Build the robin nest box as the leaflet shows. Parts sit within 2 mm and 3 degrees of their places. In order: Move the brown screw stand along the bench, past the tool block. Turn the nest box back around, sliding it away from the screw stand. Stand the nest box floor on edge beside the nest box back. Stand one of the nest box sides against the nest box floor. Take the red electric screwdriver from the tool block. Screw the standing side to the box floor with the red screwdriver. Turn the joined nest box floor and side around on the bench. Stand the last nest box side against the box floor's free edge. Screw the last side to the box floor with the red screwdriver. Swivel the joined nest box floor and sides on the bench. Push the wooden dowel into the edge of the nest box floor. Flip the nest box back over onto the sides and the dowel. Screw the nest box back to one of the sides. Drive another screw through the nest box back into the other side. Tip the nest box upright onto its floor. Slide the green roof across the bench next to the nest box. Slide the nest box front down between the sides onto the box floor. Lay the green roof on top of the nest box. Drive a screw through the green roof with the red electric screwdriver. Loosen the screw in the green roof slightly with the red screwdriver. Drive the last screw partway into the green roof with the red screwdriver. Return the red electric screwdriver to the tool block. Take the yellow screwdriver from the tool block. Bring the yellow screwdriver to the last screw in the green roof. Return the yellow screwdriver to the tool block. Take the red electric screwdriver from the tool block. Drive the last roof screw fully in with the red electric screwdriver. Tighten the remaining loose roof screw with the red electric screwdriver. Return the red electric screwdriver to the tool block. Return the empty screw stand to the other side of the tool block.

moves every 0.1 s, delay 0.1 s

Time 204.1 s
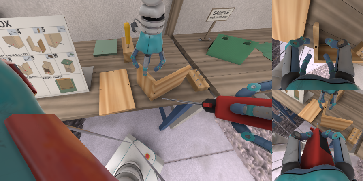C556 R543539262446563556582555517034t500476622i522500622m500523622r474500622e615509176 L511560317499600499525501597056t500535623i535500623m500465623r465500623e450475342 E535555

R484531476513506512500t499539470i455499452m497453448
R491534482513505512500t499539470i455499452m497453448
R495538487514506512500t499539470i455499452m497453448
R501539494514507511500t499539470i455499452m497453448
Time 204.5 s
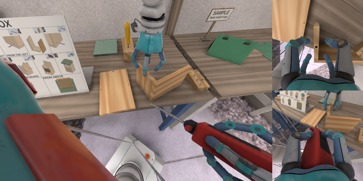C556 R537555253442538572572566523034t500476622i522500622m500523622r474500622e603517154 L511560317500600499525501597056t500535623i535500623m500465623r465500623e450475342 E535555

R507541499514507511500t499539470i455499452m497453448
R514539504514507510500t499539470i455499452m497453448
R515536507514506509500t499539470i455499452m497453448
R511531506513505509500t499539470i455499452m497453448
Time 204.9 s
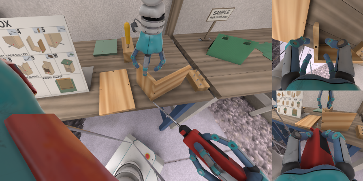C556 R541572254446513583565570531034t500476622i522500622m500523622r474500622e607518167 L511560317499600499525501597056t500535623i535500623m500465623r465500623e450475341 E535555

R509525506511504507500t499539470i455499452m497453448
R507516505507503505500t499539470i455499452m497453448
R505509504504502503500t499539470i455499452m497453448
Rt499539470i455499452m497453448
